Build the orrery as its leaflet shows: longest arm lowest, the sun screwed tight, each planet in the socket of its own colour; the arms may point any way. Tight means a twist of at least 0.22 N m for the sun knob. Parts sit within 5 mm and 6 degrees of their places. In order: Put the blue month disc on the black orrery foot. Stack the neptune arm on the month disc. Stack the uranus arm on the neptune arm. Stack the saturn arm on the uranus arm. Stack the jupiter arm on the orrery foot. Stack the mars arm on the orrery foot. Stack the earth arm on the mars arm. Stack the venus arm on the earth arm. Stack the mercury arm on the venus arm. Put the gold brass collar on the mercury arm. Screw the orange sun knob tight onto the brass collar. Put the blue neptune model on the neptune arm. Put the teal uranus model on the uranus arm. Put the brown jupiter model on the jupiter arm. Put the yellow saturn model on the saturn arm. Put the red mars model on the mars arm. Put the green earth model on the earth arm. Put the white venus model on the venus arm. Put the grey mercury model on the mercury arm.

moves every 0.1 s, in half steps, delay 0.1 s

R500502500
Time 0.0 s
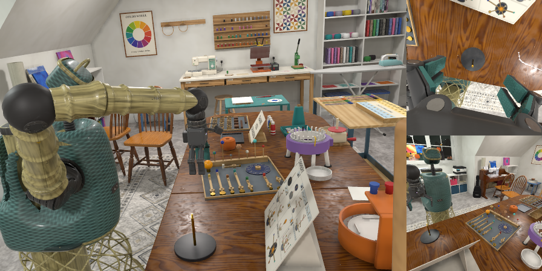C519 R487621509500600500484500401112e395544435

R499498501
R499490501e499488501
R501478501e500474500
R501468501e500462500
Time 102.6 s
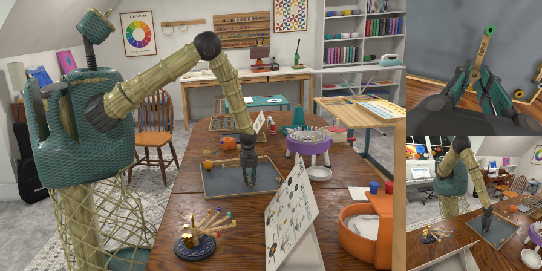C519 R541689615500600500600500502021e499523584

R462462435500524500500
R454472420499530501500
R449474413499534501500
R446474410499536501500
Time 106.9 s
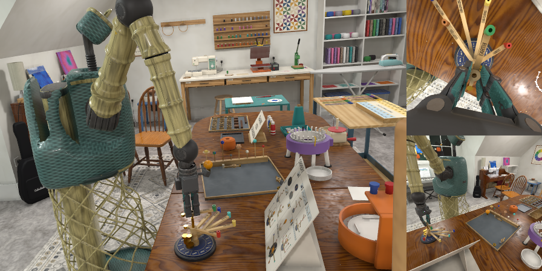C519 R476664510500600500520500402021e446490524

hold
R499502501
hold
hold
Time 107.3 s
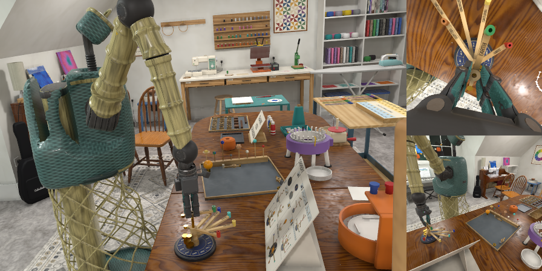C519 R475664510500600500520500402021e446491524

hold
R499512501
R499524501
R501542501
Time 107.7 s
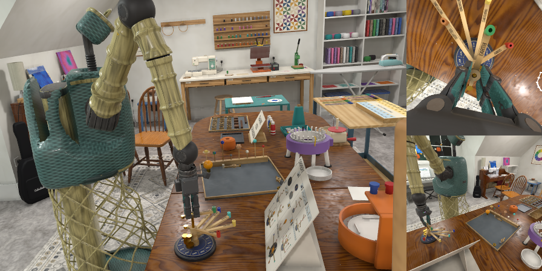C519 R475666510500600500520500402021e449493523

R501552501
R501544501
R501528501
R500516503
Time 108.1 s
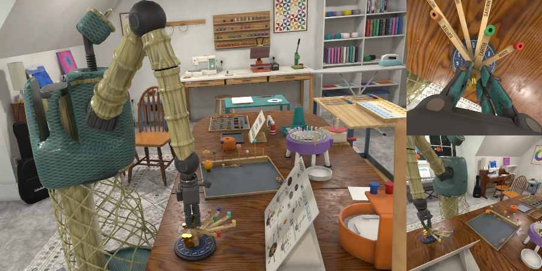C519 R475675510500600500520500402021e456499521

R501512501500500500515
R501508501
hold
R499502501
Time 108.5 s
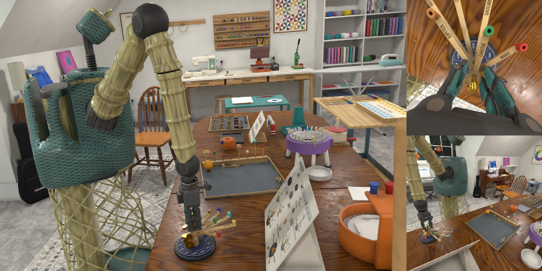C519 R476677510500600500520500402036e457501520

hold
hold
hold
R500488500
R500470503
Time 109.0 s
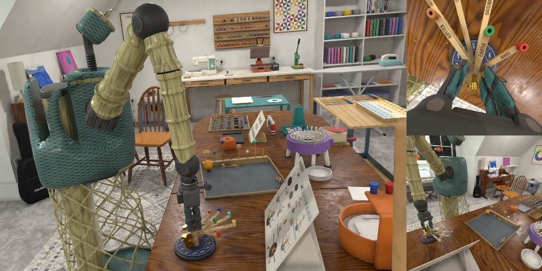C519 R476676510500600500520500402036e456500521

R500442508
R502420515500496500492
R509414532501492499500
R516426550501488499500
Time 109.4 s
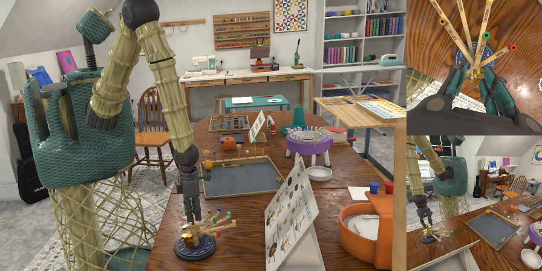C519 R477660514501600500522500403028e444488527

R527450571501482499500
R534476588501478499500
R537496599500476497500
R537512602501476499500
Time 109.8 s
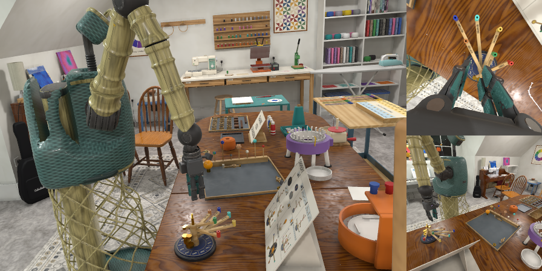C519 R482653528502600500535500406028e445481540

R536518603501474499500
R536520603503474497500
R533520603503474497500
R530520606503476497500
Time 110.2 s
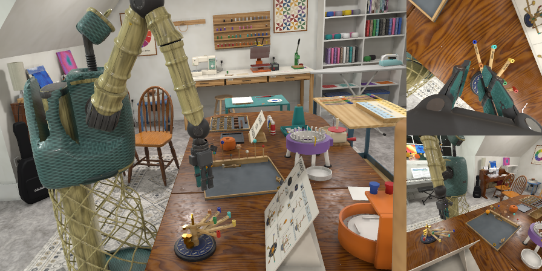C519 R491657553503600501554499416028e456483553

R527520606503476497500
R527522606506474497500
R525522606506474497500
R522520607503474497500
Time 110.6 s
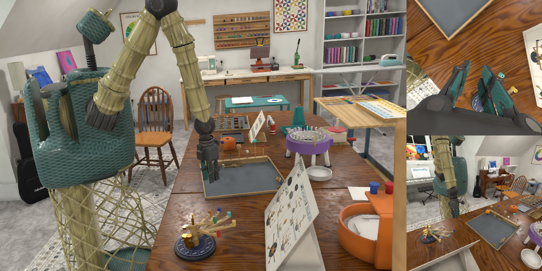C519 R496660573504600503567500426028e466487568

R520520608503474497500
R519520610504474498500
R518520608504474498500
R516520607506476497500
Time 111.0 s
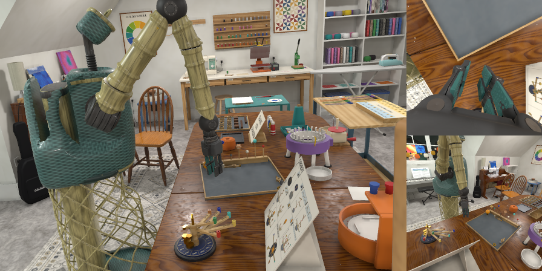C519 R500664597504600505580500440028e472490584

R516520610506476497500
R516520610504474498500
R518522608504474498500
R518522608504474498500
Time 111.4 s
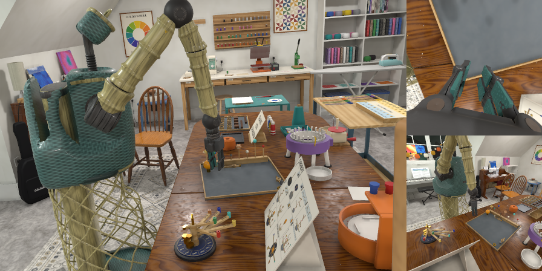C519 R504668623504600508591499458028e477495599

R518520608504474498500
R516520610506474500500
R516520610506476500500
R516520607504476498500
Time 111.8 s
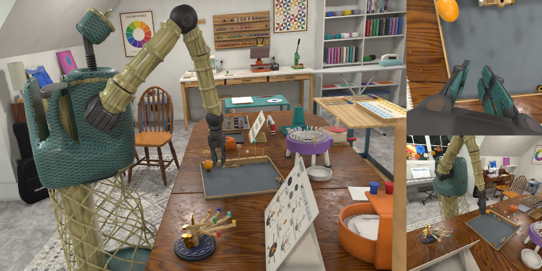C519 R507672646503599511597500476028e481502610

R516520607504474498500
R516520607503474500500
R516520601503476500500
R514524591504480498500
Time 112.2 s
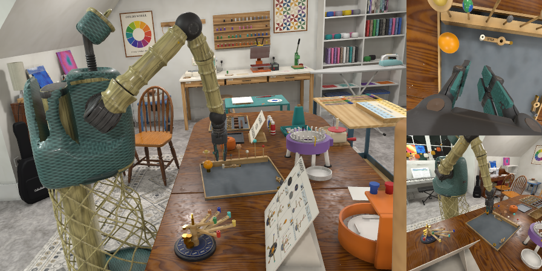C519 R511676669500599513600500495028e484510620

R510536566504486498500
R506546544503490500500
R505540521
R503528506503498500500
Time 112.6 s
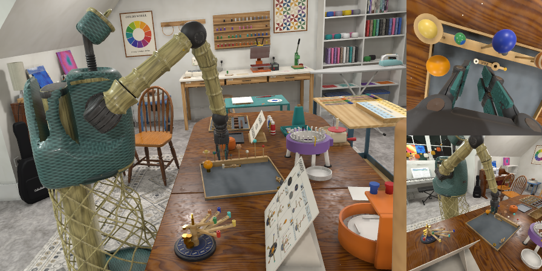C519 R512684679499599514600500503028e489519626

R499514499
R499506499
hold
hold
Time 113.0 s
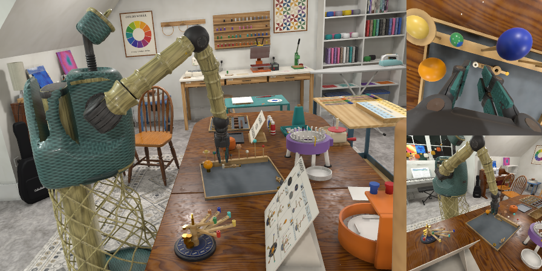C519 R513686679499599515600500504028e490520626

hold
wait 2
R499502499
hold
hold
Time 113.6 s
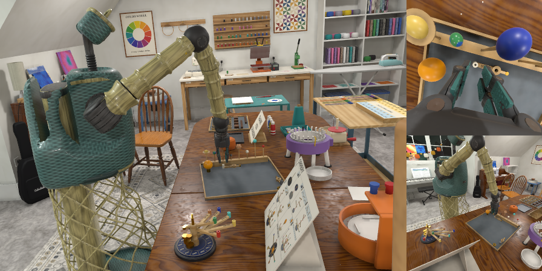C519 R512686679499599515600500504028e490520626

hold
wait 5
R500514500
R500526500
R501536501
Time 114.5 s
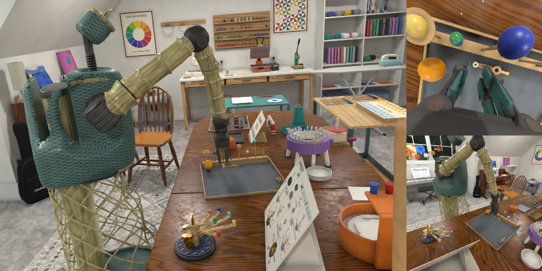C519 R512688679499599515600500504028e490522627

R501540501
R500534500
R500524500
hold
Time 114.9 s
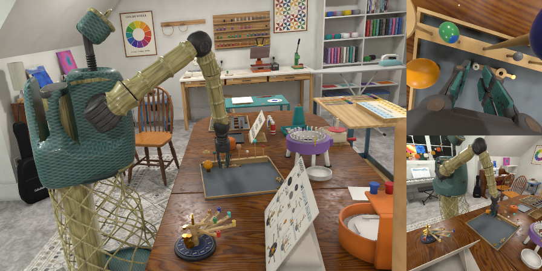C519 R513695679499599515600500504028e493527630

R500504500
R499502499500500500472
hold
hold
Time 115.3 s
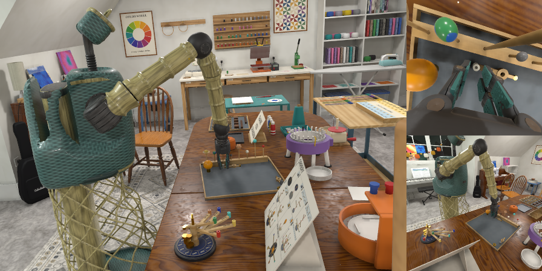C519 R513696679499599515600500504014e493528630

hold
hold
hold
R492502490
R485500481
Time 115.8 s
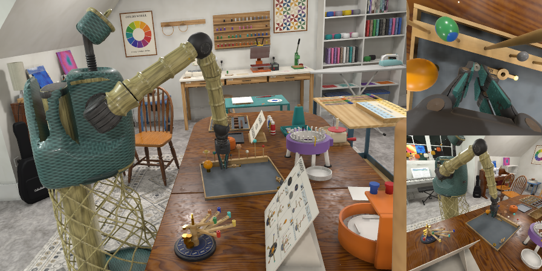C519 R512696678499599515600500504013e493527630

R482500478
R485502481500500500515
hold
R497502497
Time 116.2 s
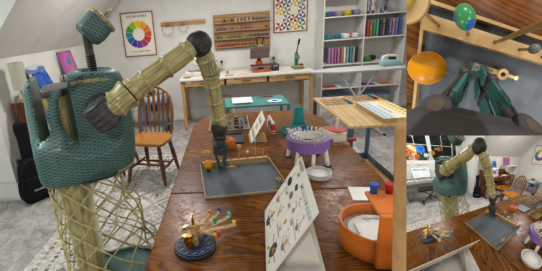C519 R509696675499599515600500504017e492526629

hold
hold
hold
R499490501
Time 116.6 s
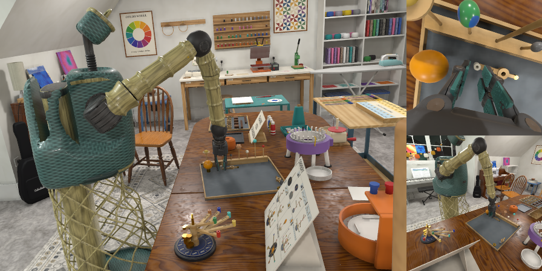C519 R509696674499599515600500504028e492526629

R499474501
R500446500
R500422500
R500406500
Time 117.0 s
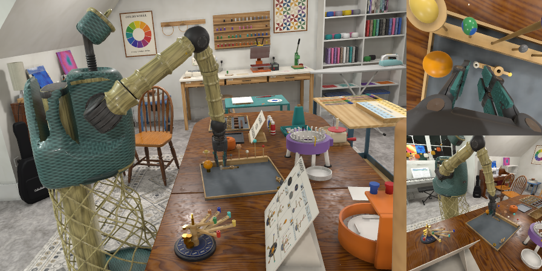C519 R509684675500599515600500504028e488517624

R499404501500498500510
R501416501497492500500
R506432503497484500500
R512458505497468500500
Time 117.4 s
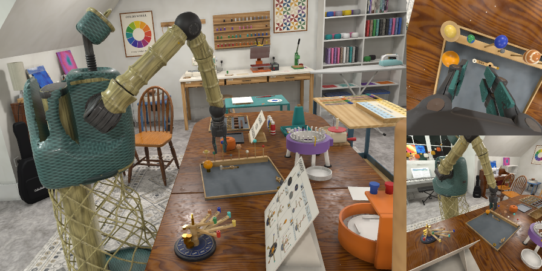C519 R510664675499599514599499513038e482504614

R516478504496454502500
R519492506494444500500
R522498509494438497500
R522498509494436497500
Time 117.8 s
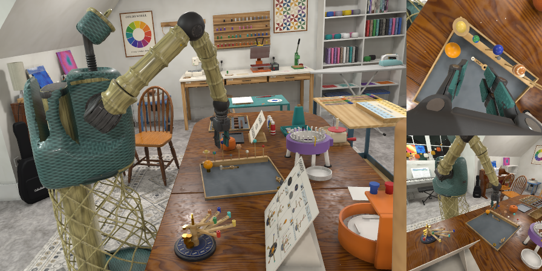C519 R514662676495599509588500548038e487508605

R520498508494436497500
R522498506496436496500
R523500507497436494500
R522500509497436494500
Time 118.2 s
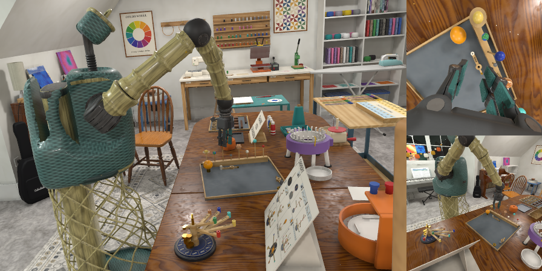C519 R518661677495600503554500584038e493515600

R522500509497436494500e518524481
R520502508498440493500e516522482
R519508506498444493500e515522487
R514524505498456496500e515524498
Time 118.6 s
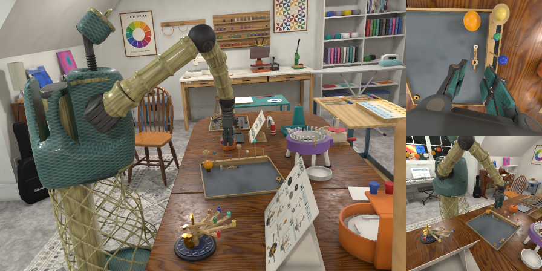C519 R523661679499600500511500599038e497520597

R510544504500470497500e517530508
R506572503501484499500e519540520
R503590503e521548530
R500592500e521550533
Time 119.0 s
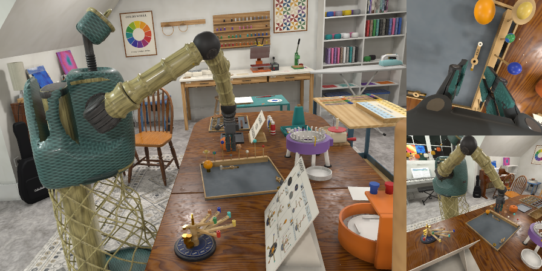C519 R525675680500600500496500600038e501530601

R499580501e517542529
R499556499e509528522
R499532499e503514511
R500512500e500502503
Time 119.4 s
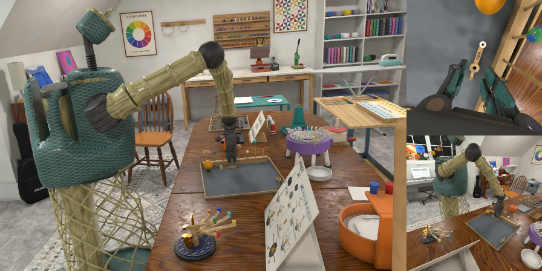C519 R524688680500600500497500600038e504537606

R500504500e500500500
Re499496499
hold
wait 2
R500514500
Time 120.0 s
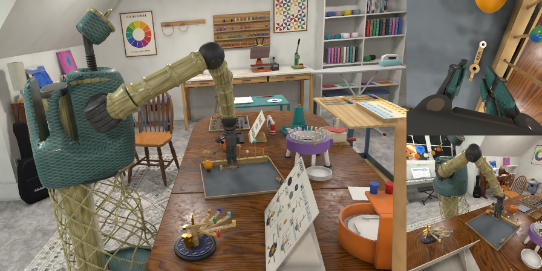C519 R524688680500600500497500600038e504538606

R501528501499502499500
R500538503
R500540503
R499534501
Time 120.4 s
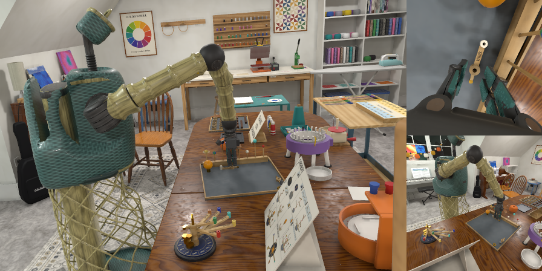C519 R524694680500600499498501600038e505542610

R500524500
R500514500
hold
hold
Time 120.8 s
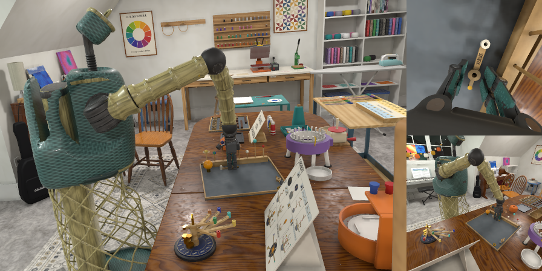C519 R525698680500600500498500600038e506544611

R499500499500500500462
hold
hold
hold
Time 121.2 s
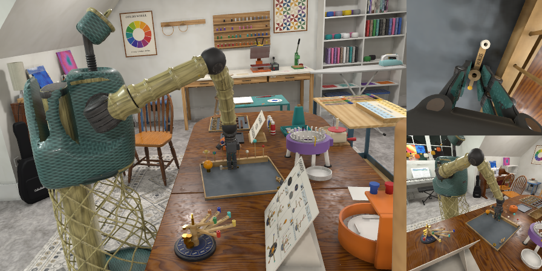C519 R525698680500600500498500600021e506544611

hold
hold
R500490500
R499476499500502500500
R495466485500506500500e493468472
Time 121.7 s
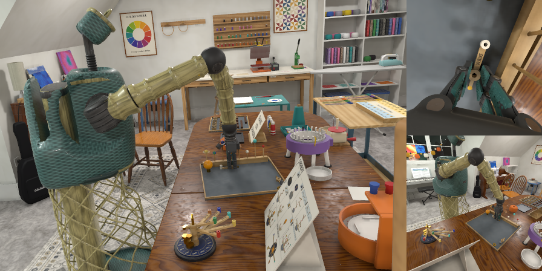C519 R524695679500600500499500600021e505542610

R491466468500512500500
R486472441500520500500
R479480419500530500500
R476480408501534501500
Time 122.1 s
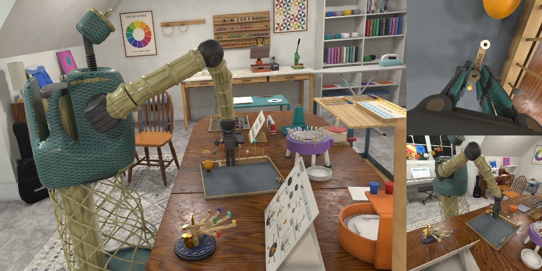C519 R522689668501600500513500599021e502532603

R474480401499536501500
R474480398499538501500
R474480398499538501500
R473478399499538501500e470448453
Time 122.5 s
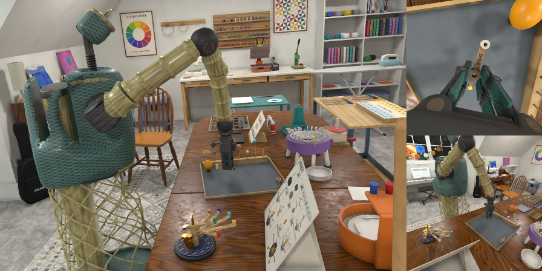C519 R516684646500600500540499592021e497520594

R474478398500538500500e468448455
R474480398500538500500e467450456
R474480401499538501500e467454459
R474480401497538500500e466458458
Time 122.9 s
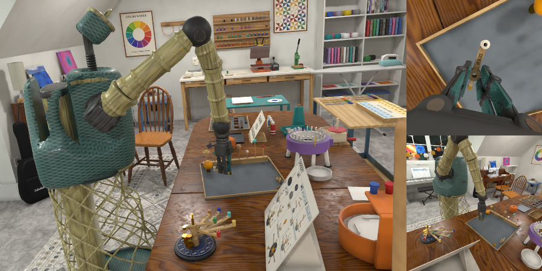C519 R510679621500600501568499574021e490509585

R474480398497538500500e465458452
R474480398499536501500e465462449
R474480398499538501500e464464445
R474480398499538501500
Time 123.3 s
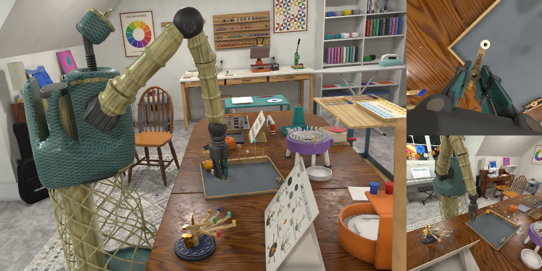C519 R505674601500600500584500554021e483501575

R474480398499538499500
R473480399499536499500
R472480401499536501500
R472480401499538501500
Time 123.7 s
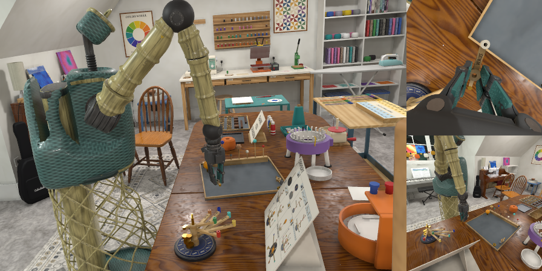C519 R499669579501600501596499529021e474496561

R469480398499538501500
R467480400499538501500
R466478404497538500500
R463478404497538500500
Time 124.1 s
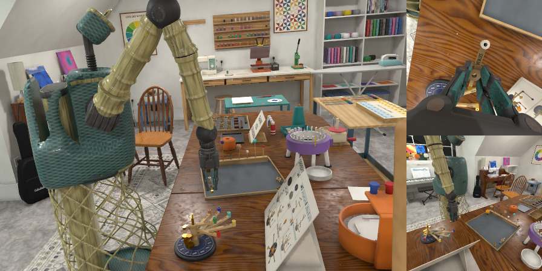C519 R491664554501600500600499496021e462491544

R462480403499536501500
R460480401499536501500
R460480401497538500500
R463480407497536500500
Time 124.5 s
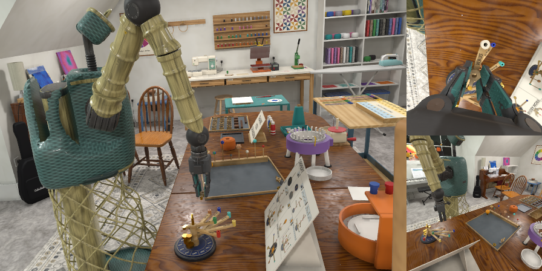C519 R483660536500600501596500472021e446488529

R466480415497532500500
R471488430499526501500
R479498451499518501500
R490510475499510501500e502498504
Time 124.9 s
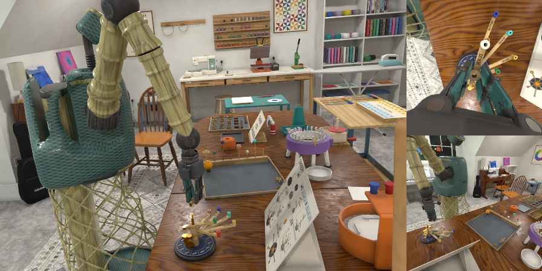C519 R477657520500600501588500453021e435487520

R498514490e521500516
R501510499e515498511
Re502498504
hold
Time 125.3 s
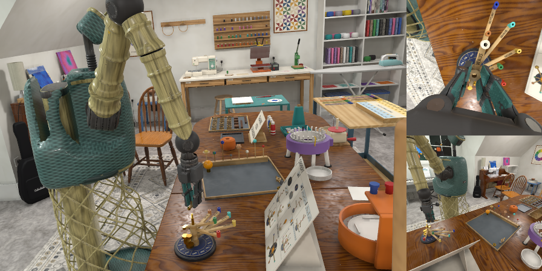C519 R477659519500600500588500452021e439487522

hold
hold
hold
R500502500
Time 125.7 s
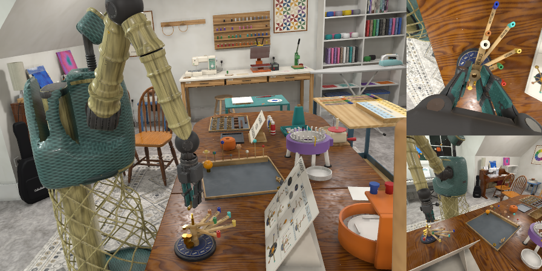C519 R477659519500600500588500452021e438487522

hold
hold
hold
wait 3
R498502493
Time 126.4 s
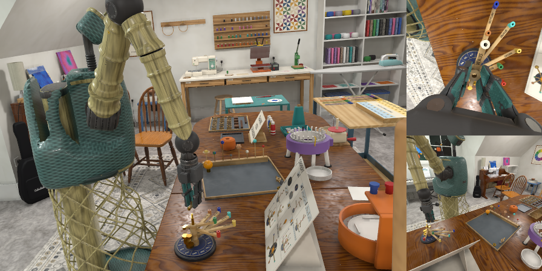C519 R477659519500600500588500452021e439488522

R495504482
R493506466500502500500
R491508459
R493508466e490504488
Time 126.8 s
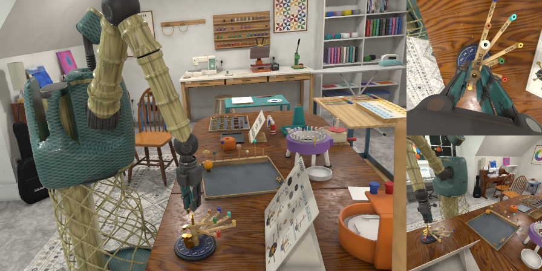C519 R475660513500600500587500451021e435489517

R496510480e506500503
R500514494
R500516500
R500516500
